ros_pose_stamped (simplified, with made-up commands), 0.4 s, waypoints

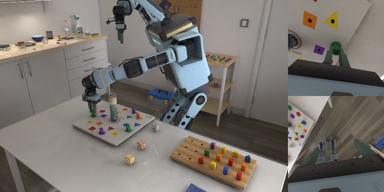R 361 -237 425, 0 0 -100, 0 -100 0, 110. L 621 130 54, 0 -1 -100, 76 -65 1, 20. Base. Camera 615 1527 778, -21 -88 -42, -97 24 -1
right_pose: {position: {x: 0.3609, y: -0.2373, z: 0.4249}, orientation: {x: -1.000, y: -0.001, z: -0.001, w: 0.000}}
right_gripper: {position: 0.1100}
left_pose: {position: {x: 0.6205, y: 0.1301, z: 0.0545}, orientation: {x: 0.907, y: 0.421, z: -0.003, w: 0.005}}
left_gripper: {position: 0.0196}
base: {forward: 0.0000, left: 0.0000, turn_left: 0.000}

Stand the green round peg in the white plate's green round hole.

right_pose: {position: {x: 0.3609, y: -0.2372, z: 0.4253}, orientation: {x: -1.000, y: 0.000, z: -0.001, w: 0.001}}
left_pose: {position: {x: 0.6211, y: 0.1304, z: 0.0429}, orientation: {x: 0.907, y: 0.421, z: -0.001, w: 0.005}}
left_gripper: {position: 0.0000}
base: {forward: 0.0001, left: -0.0001, turn_left: 0.000}
